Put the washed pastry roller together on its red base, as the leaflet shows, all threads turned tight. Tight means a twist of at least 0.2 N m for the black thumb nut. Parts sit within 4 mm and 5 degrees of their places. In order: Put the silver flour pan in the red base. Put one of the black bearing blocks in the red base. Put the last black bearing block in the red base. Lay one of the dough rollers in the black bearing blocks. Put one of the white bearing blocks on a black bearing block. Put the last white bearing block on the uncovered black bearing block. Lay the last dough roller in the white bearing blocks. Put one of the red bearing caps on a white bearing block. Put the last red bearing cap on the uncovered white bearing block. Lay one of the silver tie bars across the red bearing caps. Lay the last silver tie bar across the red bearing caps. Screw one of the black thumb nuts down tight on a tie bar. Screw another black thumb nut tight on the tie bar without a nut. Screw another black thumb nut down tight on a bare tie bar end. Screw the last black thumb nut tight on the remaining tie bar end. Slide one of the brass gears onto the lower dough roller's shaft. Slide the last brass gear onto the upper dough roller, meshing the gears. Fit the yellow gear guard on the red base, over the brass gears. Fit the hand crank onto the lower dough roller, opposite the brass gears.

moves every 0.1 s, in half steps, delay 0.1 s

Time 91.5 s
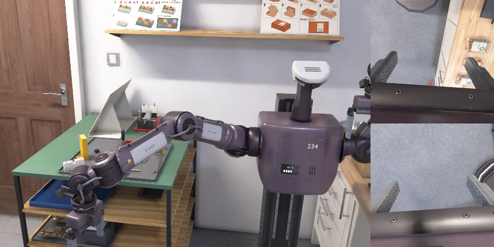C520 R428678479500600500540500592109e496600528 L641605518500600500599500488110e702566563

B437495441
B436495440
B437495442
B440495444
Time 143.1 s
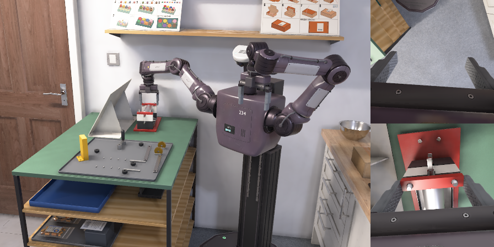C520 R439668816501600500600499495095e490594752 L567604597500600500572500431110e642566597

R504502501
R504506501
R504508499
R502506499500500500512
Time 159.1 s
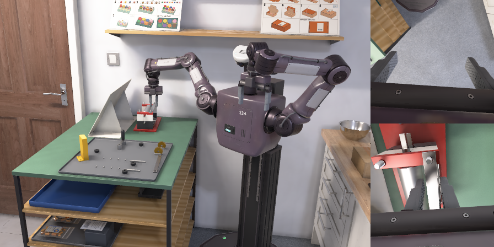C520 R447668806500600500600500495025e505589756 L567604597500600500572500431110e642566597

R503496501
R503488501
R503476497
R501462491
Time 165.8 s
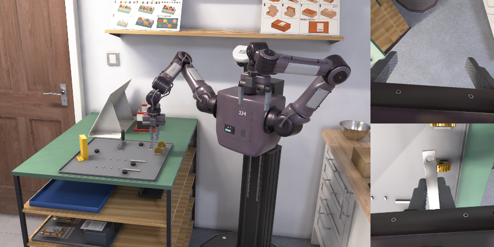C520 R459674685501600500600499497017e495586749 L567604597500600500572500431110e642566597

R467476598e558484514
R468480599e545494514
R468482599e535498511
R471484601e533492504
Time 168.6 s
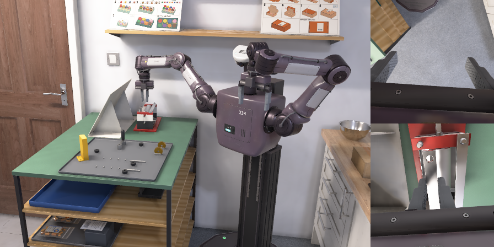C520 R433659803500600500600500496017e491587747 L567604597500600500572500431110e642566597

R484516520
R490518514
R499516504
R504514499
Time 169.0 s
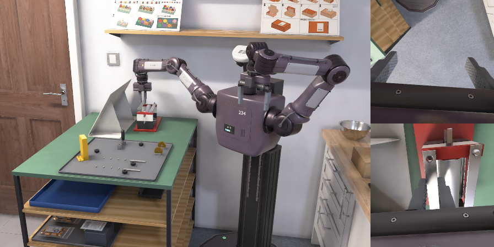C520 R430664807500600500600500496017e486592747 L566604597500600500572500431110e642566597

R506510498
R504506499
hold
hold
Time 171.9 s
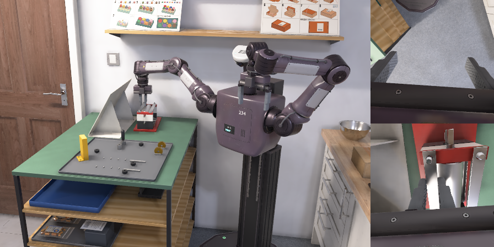C520 R430667807499600500600501496017e487593750 L566604597500600500572500431110e642566597

R499504496
R497504497
R501504496
R505504496
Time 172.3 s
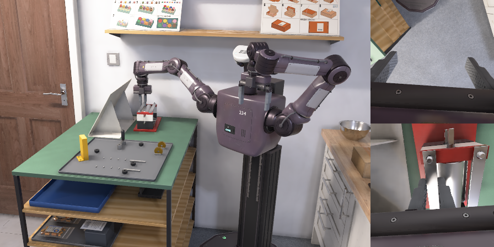C520 R430667807500600500600500496017e486594749 L567604597500600500572500431110e642566597

R509504497
R511504496
R508504499
R504504501
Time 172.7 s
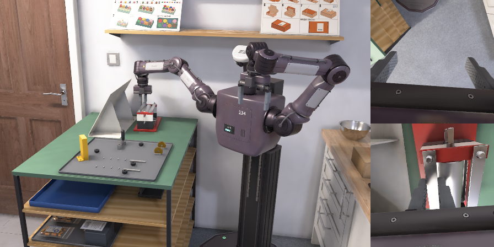C520 R430667806499600501600501496017e488593750 L566604597500600500572500431110e642566597

hold
R503504501
hold
hold
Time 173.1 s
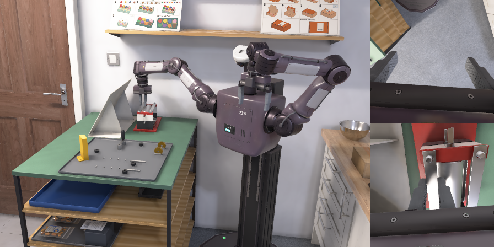C520 R430667806500600501600500496017e487594749 L567604597500600500572500431110e642566597

R504504501500500500510
R504504501500500500508
hold
R503502501
R504496501
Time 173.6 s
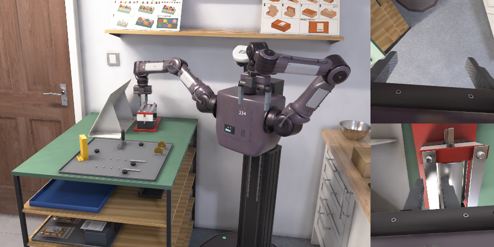C520 R430668807500600500600500496027e487594749 L567604597500600500572500431110e642566597

R504484501
R503462497500498500500
R504442486500492500500
R506434466500480500500
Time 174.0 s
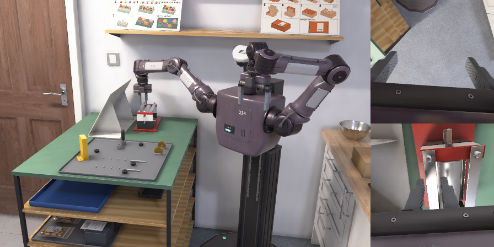C520 R430664807500600500600500496025e486592748 L566604597500600500572500431110e642566597

R509438444500466500500
R510450423500454500500
R509464406500444500500
R504478399498438501516
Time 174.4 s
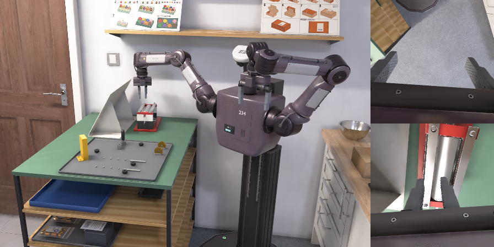C520 R431650792500600501596500526025e496576740 L567604597500600500572500431110e642566597

R502488398498436501500e539468485
R498496401499436498500e531484498
R495502403499434498500e522496509
R491508404497434499500e513504514
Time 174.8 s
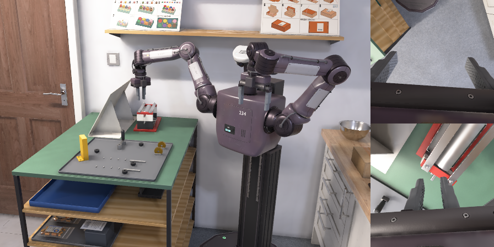C520 R431648772500600501576499565025e503572738 L567604597500600500572500431110e642566597

R489512405497436499500e506504506
R486512408498436501500e495506504
R481514407498436501500e485508501
R478520408500436500500e473512501
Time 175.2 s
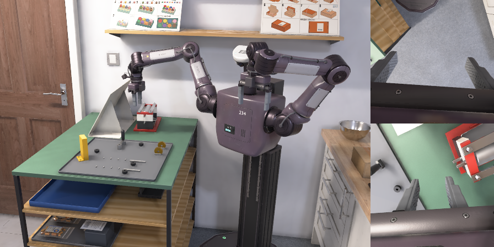C520 R428651751500600501535499594041e504572740 L567604597500600500572500431110e642566597

R472522412500436500500e464510493
R466524417498436501500e458508482
R462526418498436501500e449516481
R459528417498436501500e445516474
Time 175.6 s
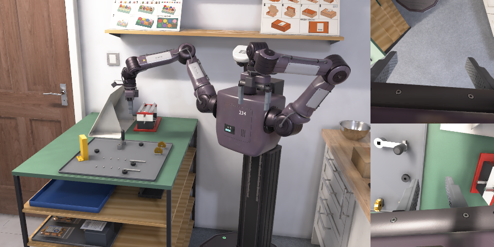C520 R421656731500600501485499599041e497574738 L567604597500600500572500431110e642566597

R454530420498436501500e443512462
R450532422500436500500e437520458
R447534423500436500500e437524450
R441538425498438501500
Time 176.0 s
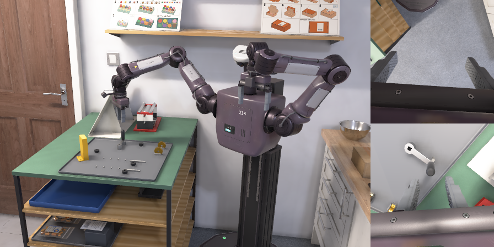C520 R411663712500600501439500579041e484578730 L567604597500600500572500431110e642566597

R437540426498438501500
R437540431499440503500
R437542437499446503500
R445540449499456503500
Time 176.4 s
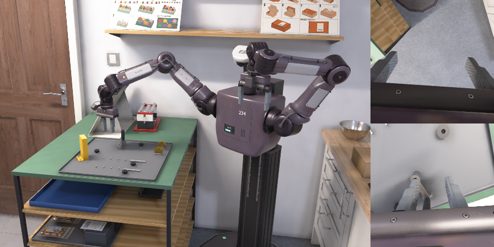C520 R396673696501600501409500542041e472583714 L566604597500600500572500431110e642566597

R454536463499466503500
R466526475499480503500
R479516488499490503500
R490506495
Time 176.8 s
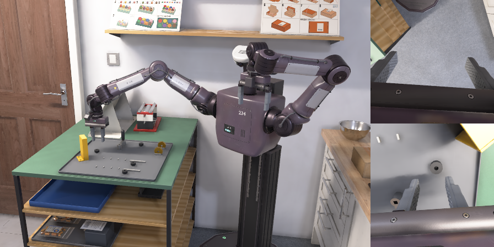C520 R386681687500600500401500517041e464591702 L566604597500600500572500431110e642566597

R497500499500500500500
hold
hold
hold
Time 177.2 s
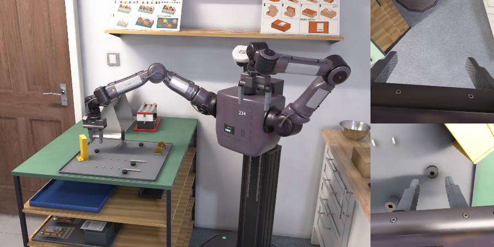C520 R384683686501600500401501515041e463593700 L567604597500600500572500431110e642566597

hold
hold
R503498501
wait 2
R504504501
R504514501
R504528499
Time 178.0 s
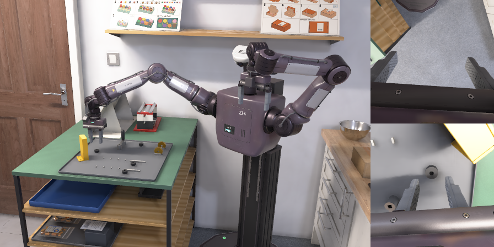C520 R384683686500600500401500515041e463593700 L567604597500600500572500431110e642566597

R504538499
R502538499
R504534501
R504522501
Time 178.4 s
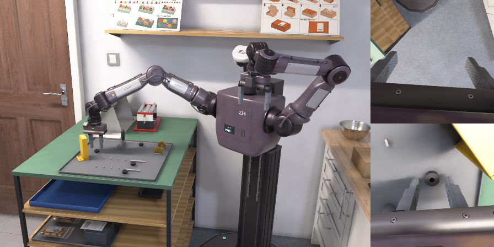C520 R384691686501600500401501515041e461597701 L566604597500600500572500431110e642566597

R504512501501500502460
R502506499
R502502499
hold
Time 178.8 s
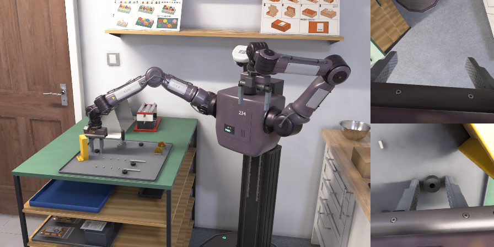C520 R384695686500600500401500515041e460598701 L567604597500600500572500431110e642566597

hold
hold
hold
hold
R504486501
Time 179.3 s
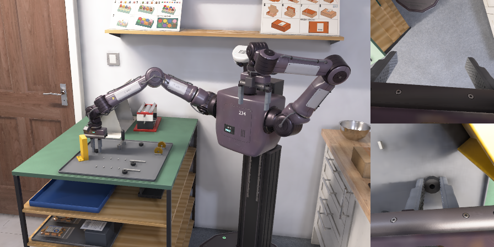C520 R384695686500600500401500515024e460598701 L567604597500600500572500431110e642566597

R505472503500502500500
R510454509498508501500
R517440520500520500500
R532428538500538500500
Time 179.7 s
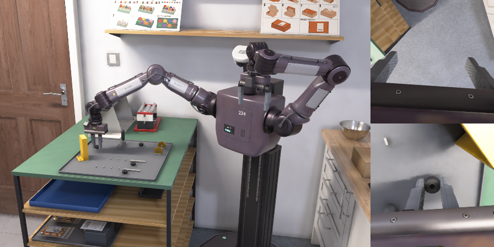C520 R385688688499600500402499520024e462595702 L566604597500600500572500431110e642566597

R543426553500554500500
R550432566499564498500e533470561
R551440569501568497500
R551446571501568497500
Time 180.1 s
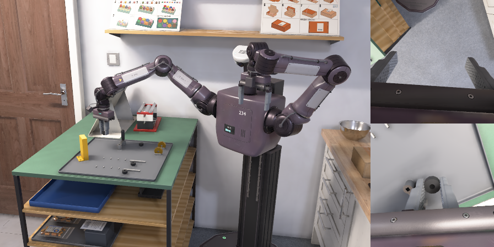C520 R394673700499600499419500559024e469586714 L567604597500600500572500431110e642566597

R550452572502568499500
R550456572502568499500
R550460574501568497500
R548462574499568498500e542484537
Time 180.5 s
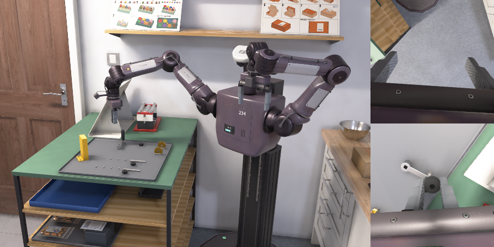C520 R404663716499600500459500591024e478582728 L567604597500600500572500431110e642566597

R546466575500568500500e549476526
R545468578502568499500e546480525
R545472578502568499500e541482520
R543476578502568499500e539488521
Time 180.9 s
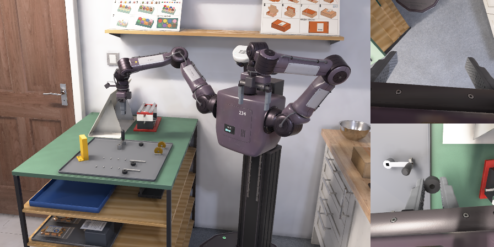C520 R414656733500600500511500599024e489579736 L567604597500600500572500431110e642566597

R544478580500568500500e535492518
R542480581500568500500e532492513
R540482581502566499500e525496513
R539486584502566499500e522494509
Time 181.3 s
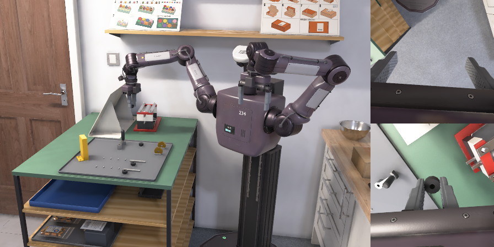C520 R423652751500600500560500580024e498576741 L567604597500600500572500431110e642566597

R540490586500568500500e517496507
R538492587500568500500e512498504
R536494589500566500500e507504508
R537498591502566499500e501508510
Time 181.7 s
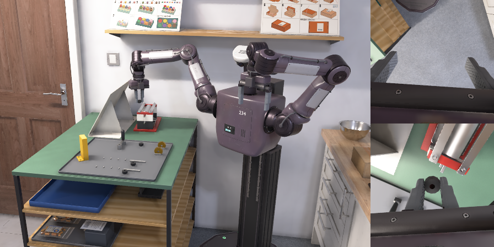C520 R430650770500600499592500539024e503576743 L567604597500600500572500431110e642566597

R538504593502566499500e495512510
R536506595502566499500e487516511
R535510598500564500500e479522513
R532516595500558500500e474532517
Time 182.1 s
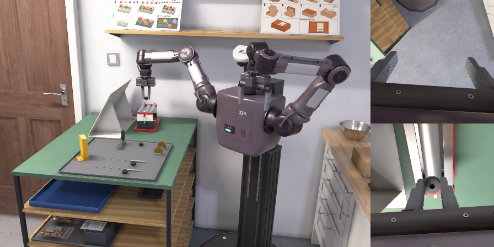C520 R438651792500600500599500488024e502578746 L567604597500600500572500431110e642566597

R528522588502550499500
R522524573502538499500
R516522554503524501500
R512518534503512501500
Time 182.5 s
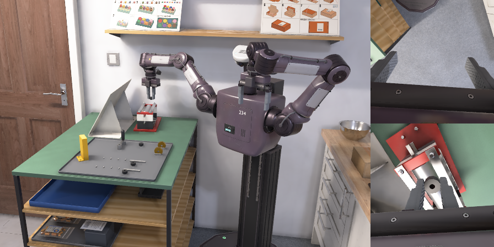C520 R443657810500600500589500455024e495586750 L566604597500600500572500431110e642566597

R508510518500504500500
R504504507
hold
R502500499
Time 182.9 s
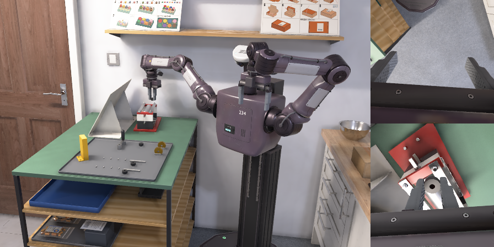C520 R444659813500600500588500452024e493590751 L567604597500600500572500431110e642566597

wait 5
R504500499
hold
hold
hold
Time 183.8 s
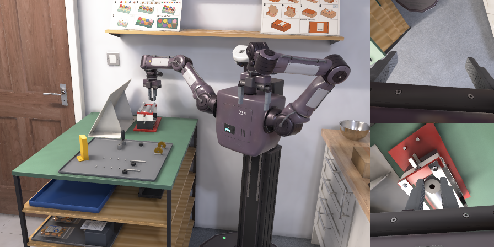C520 R444659813500600500588500452024e493590752 L567604597500600500572500431110e642566597

R511500507
R519504513
R520510514
R514516510
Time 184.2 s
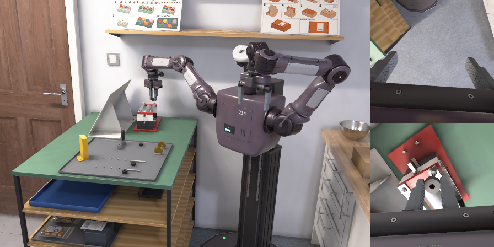C520 R446660815500600500588500452024e494591752 L567604597500600500572500431110e642566597

R508516504
R504514501
hold
hold
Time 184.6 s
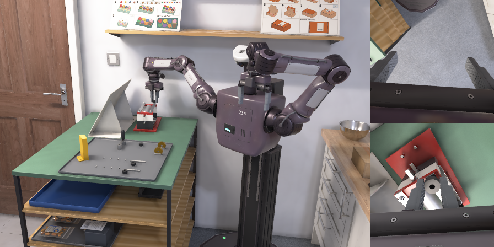C520 R447664816500600500588500452023e496592754 L567604597500600500572500431110e642566597

hold
R503500501501544502500e501504504
R503500501501590502500e501504504
R503500501500604500500e500502500
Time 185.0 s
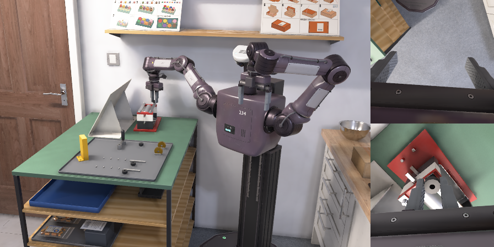C520 R447664816500600500574500433023e496592755 L567604597500600500572500431110e642566597

R503500501500604500500e500500500
R503500501500606500500e500502500
R503500501500606500500e500502500
R503500501500604500500e501504502
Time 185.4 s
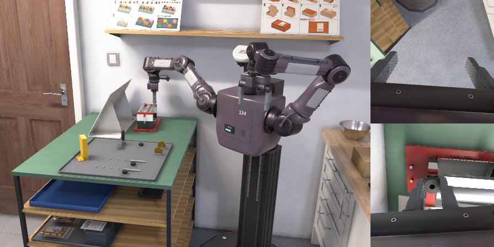C520 R447664816500600500502500400023e496592755 L567605597500600500572500431110e642566597

R503500501500604500500e500502500
R503500501500606500500e500502500
R503500501500606500500e500500500
R503500501500604500500e500502500
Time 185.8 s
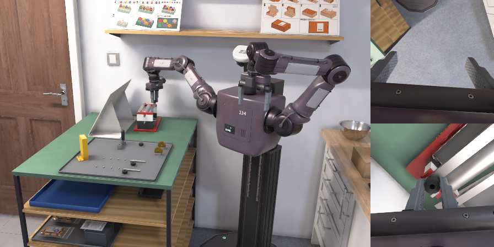C520 R447664816500600500429500430023e496592755 L567604597500600500572500431110e642566597

R503500501500604500500
R503500501500606500500e495512504
R503500501500598500500
R503500501500560500500
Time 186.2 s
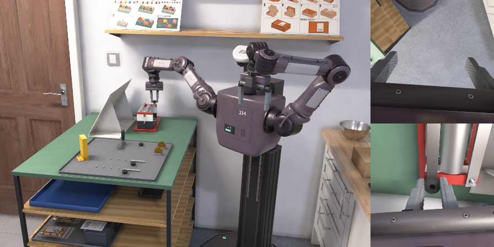C520 R447664816500600500400500502023e495594755 L567604597500600500572500431110e642566597

hold
hold
R504500501500500500519
hold
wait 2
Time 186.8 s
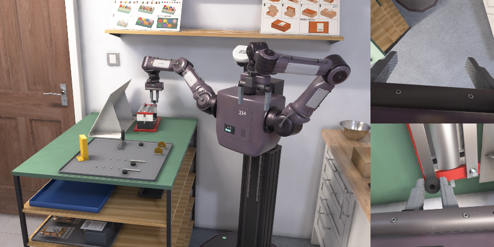C520 R447664816500600500402500520023e495595756 L567604597500600500572500431110e642566597

hold
R502500499
hold
hold
